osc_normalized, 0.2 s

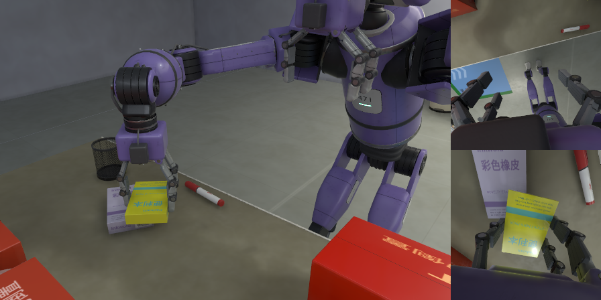R 699 -198 84, 0 0 -100, -70 72 0, 83. L 484 69 328, 0 0 -100, 0 -100 0, 128. Camera 1090 379 530, -66 -60 -44, -67 75 -1

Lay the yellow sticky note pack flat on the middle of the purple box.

[-0.011, -0.291, 0.003, -0.006, 0.011, 0.189, -0.15, 0.000, 0.000, 0.000, 0.000, 0.000, 0.000, -1.00]
